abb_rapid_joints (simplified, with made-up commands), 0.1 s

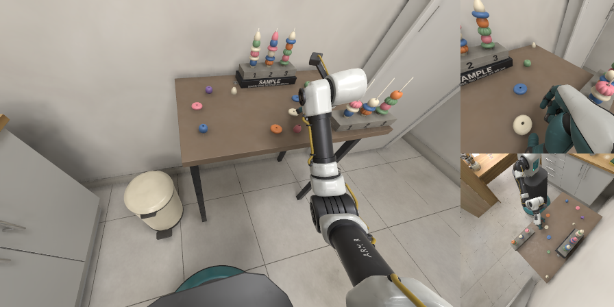R joints 52 29 102 7 -97 67, 636 -429 45, 41 22 -88, 46 -89 -1, 30, tips 16 16 107, 16 78 108, 6 43 74, -10 40 66, -22 39 60. Torso joints 138. Base. Head -14 37. Camera 207 -25 409, 59 -19 -79, -24 -97 6
MoveAbsJ [51.9,28.5,101.5,7.3,-97.3,67.3], v10, fine, tool0;
g_MoveTo 29.9;
Set_thumb [15.6,15.9,107.0];
Set_index [15.8,78.1,107.9];
Set_middle [6.2,43.5,74.2];
Set_ring [-9.8,40.0,65.8];
Set_little [-21.5,39.0,59.7];
Set_torso [138.5];
Set_base [0.0,0.0,0.0];
Set_head [-14.2,36.7];

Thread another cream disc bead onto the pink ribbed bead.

MoveAbsJ [52.0,27.1,100.1,5.9,-96.0,66.9], v60, fine, tool0;
g_MoveTo 30.1;
Set_thumb [15.4,15.6,107.2];
Set_index [15.8,78.2,107.8];
Set_middle [6.3,43.4,74.3];
Set_ring [-9.8,39.9,66.3];
Set_little [-21.0,39.0,60.0];
